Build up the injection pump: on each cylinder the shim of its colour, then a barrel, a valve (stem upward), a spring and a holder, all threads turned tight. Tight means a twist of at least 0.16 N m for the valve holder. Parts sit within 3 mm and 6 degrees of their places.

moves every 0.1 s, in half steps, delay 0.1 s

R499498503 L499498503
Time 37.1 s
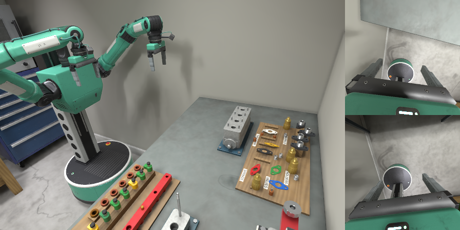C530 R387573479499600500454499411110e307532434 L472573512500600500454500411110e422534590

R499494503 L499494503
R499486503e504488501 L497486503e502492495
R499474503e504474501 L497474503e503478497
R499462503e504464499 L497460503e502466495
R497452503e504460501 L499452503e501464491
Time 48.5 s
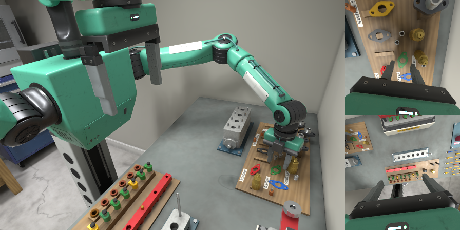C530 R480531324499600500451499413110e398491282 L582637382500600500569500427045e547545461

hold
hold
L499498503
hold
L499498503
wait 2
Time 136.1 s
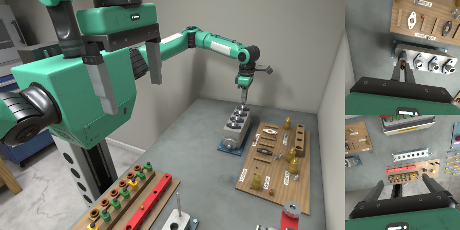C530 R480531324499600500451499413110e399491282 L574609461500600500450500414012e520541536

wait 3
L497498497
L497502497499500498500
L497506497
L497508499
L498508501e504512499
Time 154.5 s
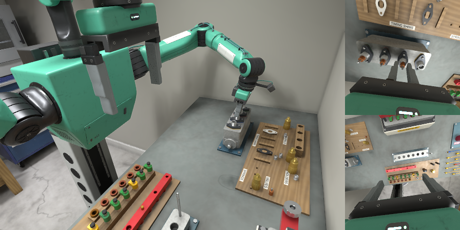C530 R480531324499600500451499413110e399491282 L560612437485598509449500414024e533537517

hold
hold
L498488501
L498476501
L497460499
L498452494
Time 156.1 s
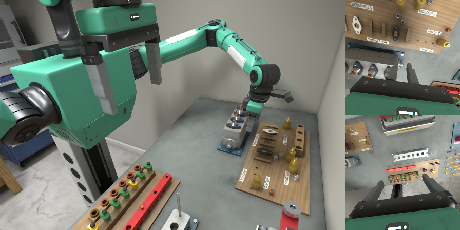C530 R480531324499600500451499413110e399490282 L563612403491599506449500414024e544533488

L508536404495500493500e512516404
L508536406496500495500
L508534406496500495500
L507536408495500493500
L508536412495500493500
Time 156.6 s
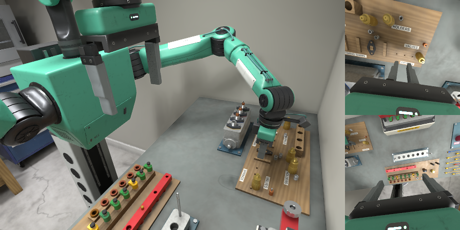C530 R480531324499600500451499413110e399490282 L565622377495600503449500414024e547539463

L507534419496500495500e490528414
L507528436496500495500
L503524454
L501520480
L501514496499500498500
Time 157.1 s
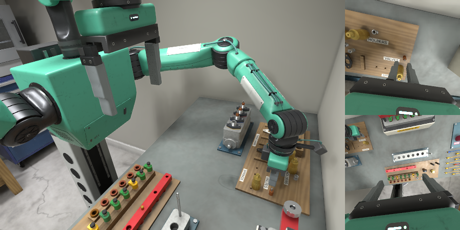C530 R480531324499600500451499413110e398491282 L567631358499600500449500414024e545545444

hold
L499500503
hold
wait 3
L499500504
hold
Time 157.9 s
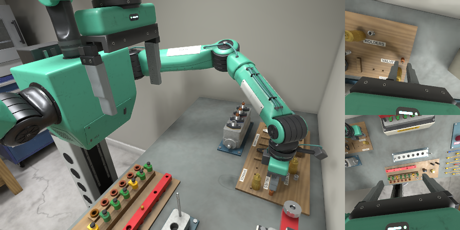C530 R480531324499600500451499413110e398491282 L567633357500600500449500414024e544547443

hold
L499498503
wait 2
L498506501
L498516501
L498528501
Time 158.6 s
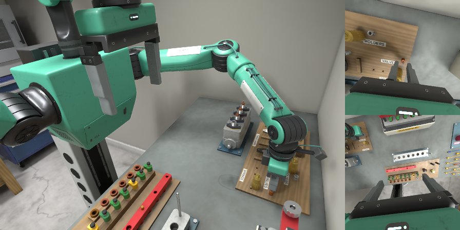C530 R480531324499600500451499413110e398491282 L567635357500600500449500414024e545547443

L500534500
L498528501
L498516501
L499506503
hold
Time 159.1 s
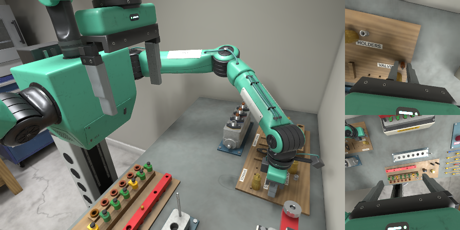C530 R480531324499600500451499413110e398491282 L567641357500600500449500414024e544552442

hold
L498498501500500500483
hold
hold
L499498503
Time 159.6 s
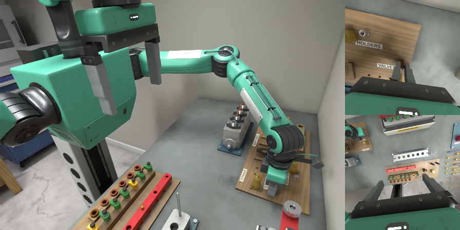C530 R480531324499600500451499413110e398491282 L567642357500600500449500414012e544552442

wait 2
L499488503
L499474503
L498456505e500476506
L495444515e502464516
L491434539e506456540
L485436565e508454569
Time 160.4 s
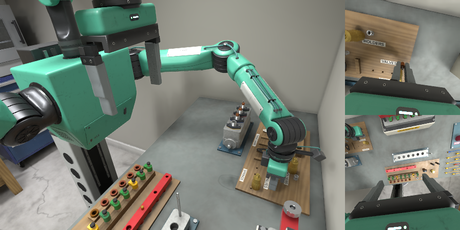C530 R480531324499600500451499413110e398490282 L567634358500600500449500414012e545547444

L480444586e508458586
L479454599e505464596
L478462604
L477464602
L475466602
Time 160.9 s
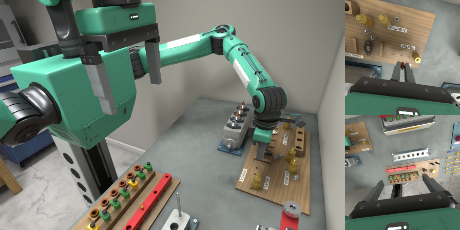C530 R480531324499600500451499413110e398490282 L562620380500600500449500414012e546535468

L476466604e483480600
L478466604
L478464604
L479466599
L479472595
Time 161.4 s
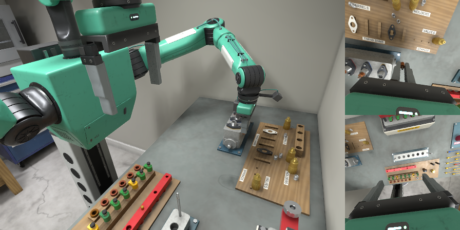C530 R480531324499600500451499413110e399491282 L557611407500600500449500414012e541531496

L481480577e469502573
L486488556e476502551
L492500531e489506527
L496508512e498504507
L499510503
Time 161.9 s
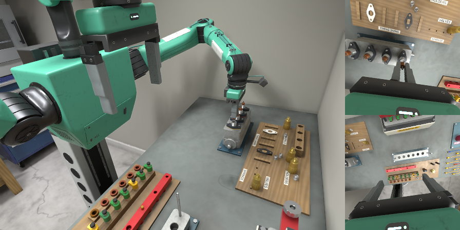C530 R480531324499600500451499413110e399491282 L553607425500600500449500414012e534532514

hold
hold
hold
hold
L497498499
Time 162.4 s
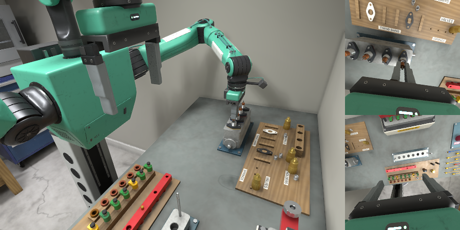C530 R480531324499600500451499413110e399490282 L553609425500600500449500414012e534532514

L497498497
hold
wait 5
L498500501
L498504501
L498506501
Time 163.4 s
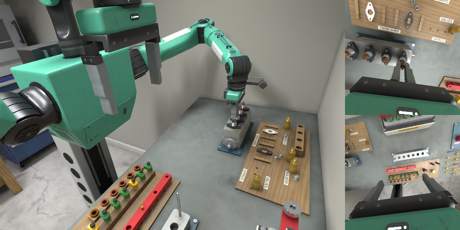C530 R480531324499600500451499413110e399490282 L553609425500600500449500414012e534532514

L497508499
L497508499
L498508501
L498508501499500498500
L498508501
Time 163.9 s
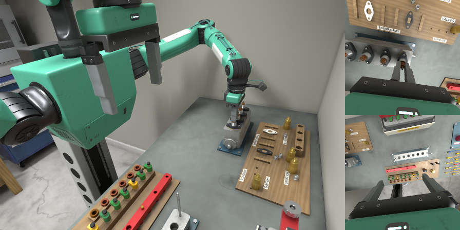C530 R480531324499600500451499413110e399490282 L553611425500600500449500414012e534533514

L498506501
hold
hold
L498498501500500500512
hold
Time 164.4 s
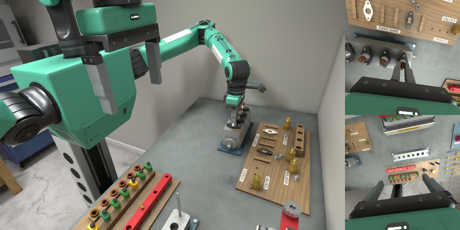C530 R480531324499600500451499413110e399490282 L553613425500600500449500414012e535534514

hold
hold
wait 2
L497486499
L497472499
L498458501
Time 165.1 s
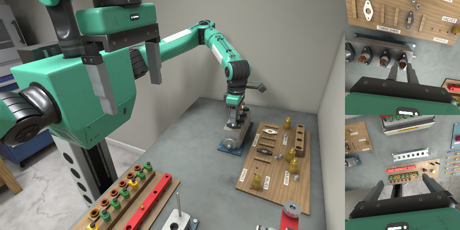C530 R480531324499600500451499413110e399490282 L553612425500600500449500414024e534534514

L504450501
L522462503e499486496
L547486506e503492490
L569516509e510504481
L586534509
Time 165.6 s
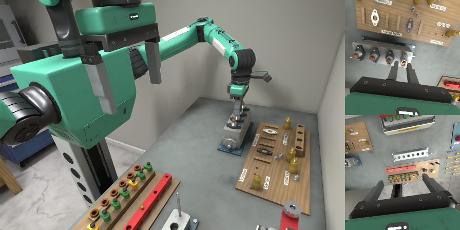C530 R480531324499600500451499413110e399490282 L558603425500600500449500414024e534531514

L593546511500500500500
L596548512
L596550512
L595550510e525526453
L595552510e525524446
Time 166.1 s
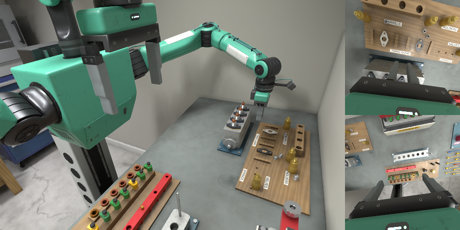C530 R480531324499600500451499413110e399491282 L583615428499600500449500414024e538537507

L595550510
L591550512
L584548510
L569542507
L551534505
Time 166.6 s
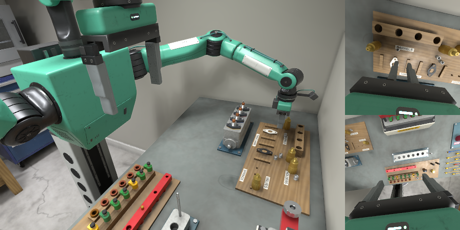C530 R480531324499600500451499413110e399491282 L608629431499600500449499414024e544545493

L527524503500500500500
L507516502
hold
hold
L498498501
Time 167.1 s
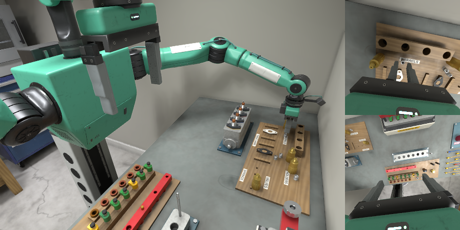C530 R480531324499600500451499413110e398491282 L615636431499600500449499414024e546551487

hold
L497500499
L497506499
L496516499
L496526499e503512484
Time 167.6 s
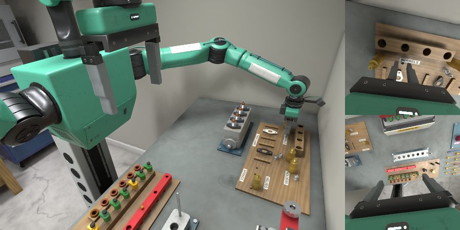C530 R480531324499600500451499413110e398491282 L615637431499600500449499414024e546551487

L497532499
L499526498
L498518501
hold
hold
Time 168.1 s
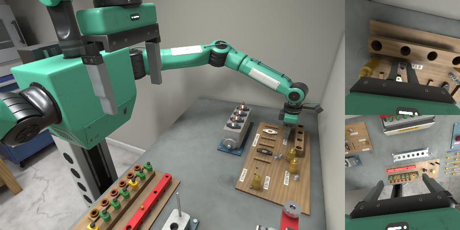C530 R480531324499600500451499413110e398491282 L615644431499600500449499414024e546555485

L497496499499500498483
hold
hold
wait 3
L498488501
L496474501
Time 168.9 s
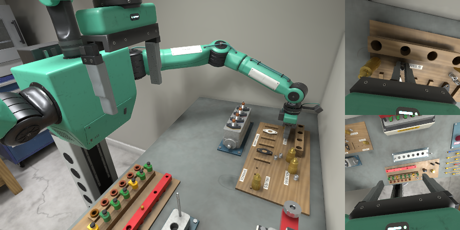C530 R480531324499600500451499413110e398491282 L615644431500600500449499414012e546555485

L491454503
L483438511
L466428523e488458545
L451424535e480452563
L437430544e472458576
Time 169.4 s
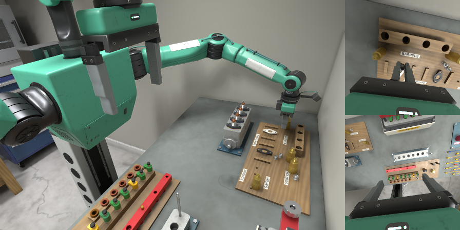C530 R480531324499600500451499413110e398491282 L611630434500600500449500414012e544547493

L430440549e465466581
L425446551
L424448553
L424450553
L425450553
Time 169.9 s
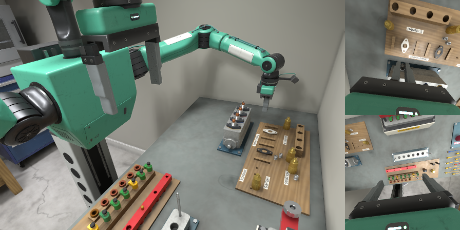C530 R480531324499600500451499413110e399491282 L592614448501600499449500414012e534539516

L427452550
L432456548e452502562
L443468538
L457480528
L478498514
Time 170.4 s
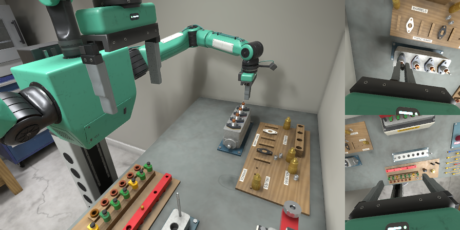C530 R480531324499600500451499413110e399491282 L576604460500600499449500414012e521540534

L491508505
L497508499
L497502499
hold
hold
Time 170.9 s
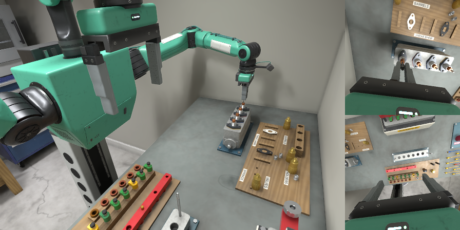C530 R480531324499600500451499413110e399491282 L574605461500600500449500414012e519541537

hold
hold
L496502499
L496506499
L496508501
L496508501
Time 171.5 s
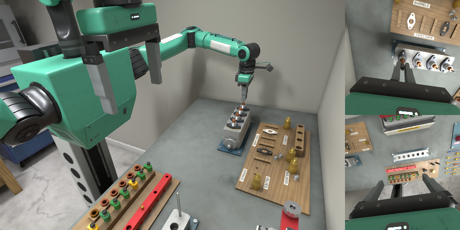C530 R480531324499600500451499413110e399491282 L574606461500600500449500414012e519542537

L497510499
L497510499
L497508499499500498500
L497506499
hold
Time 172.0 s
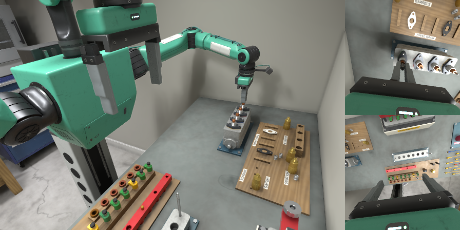C530 R480531324499600500451499413110e399491282 L574609461500600500449500414012e520543537

hold
hold
L498498501500500500512
hold
hold
hold
